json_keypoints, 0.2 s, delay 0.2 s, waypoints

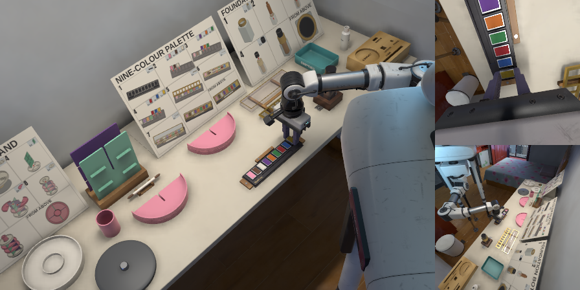R 594 272 809, 0 0 -100, 70 72 0, 29. Base. Camera -369 347 1909, 65 11 -75, 4 -99 -11
{"arm": {"points": [594.1, 271.8, 929.2, 577.1, 254.7, 809.1, 611.2, 289.7, 809.2]}, "base": [0.0, 0.0, 0.000]}

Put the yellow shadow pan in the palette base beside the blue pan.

{"arm": {"points": [594.1, 271.7, 922.1, 579.5, 257.7, 802.1, 608.1, 287.2, 802.2]}, "base": [-0.2, 0.4, 0.000]}
